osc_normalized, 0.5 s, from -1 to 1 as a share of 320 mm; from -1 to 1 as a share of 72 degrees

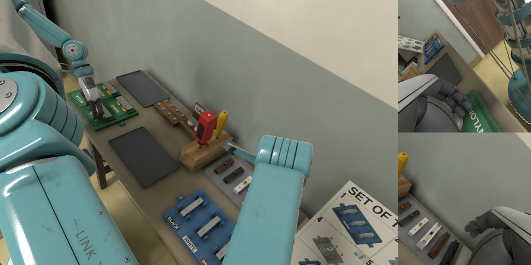R 405 -441 263, 0 0 -100, 100 0 0, 96, tips 15 -12 123, 21 106 124, 4 106 125. L 294 215 36, 0 0 -100, 0 100 0, 40, tips 15 -20 124, 24 -75 125, 7 -74 125. Base. Camera 42 -502 706, 56 44 -71, 73 -66 17

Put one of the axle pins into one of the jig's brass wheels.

[0.000, 0.000, 0.000, 0.000, 0.000, 0.000, -1.00, 0.000, 0.000, 0.000, 0.000, 0.000, 0.000, 0.000, 0.000, 0.000, -0.014, 0.000, 0.091, 0.000, 0.000, 0.000, 0.17, 0.000, 0.000, 0.000, 0.000, 0.000, 0.000, 0.000, 0.000, 0.000, 0.000, 0.000, 0.000]
